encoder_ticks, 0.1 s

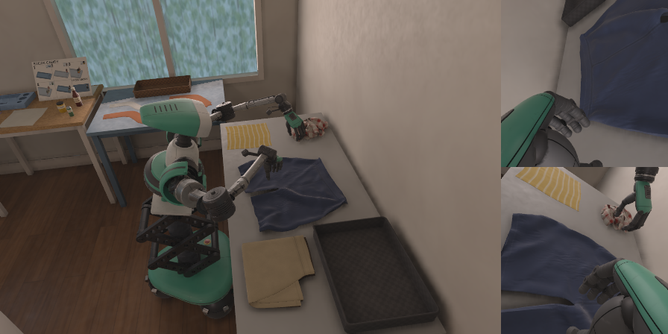R joints 142 57 -114 116 -59 54 164, 468 -99 164, -1 -1 -100, 38 93 -1, 45, tips 15 17 124, 21 77 125, 4 77 125, -13 78 122, -27 79 109. L joints 97 46 -64 73 95 -75 -41, 660 230 133, 11 8 -99, -47 88 2, 46, tips 15 -16 124, 21 -77 125, 4 -77 125, -13 -77 122, -28 -79 109. Torso joints 147. Base. Camera 289 -1300 1173, 6 78 -62, 99 -12 -6
3666,2699,756,3372,1377,2664,3912,45,15,17,124,21,77,125,4,77,125,-13,78,122,-27,79,109,3152,2574,1319,2878,3133,1195,1587,46,15,-16,124,21,-77,125,4,-77,125,-13,-77,122,-28,-79,109,147,0,0,2048

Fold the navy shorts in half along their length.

3640,2622,766,3371,1361,2612,3948,45,15,17,124,21,76,125,4,76,125,-13,78,122,-27,79,109,3149,2531,1318,2823,3122,1212,1545,46,15,-16,124,21,-77,125,4,-77,125,-13,-78,122,-28,-80,109,147,0,0,2048
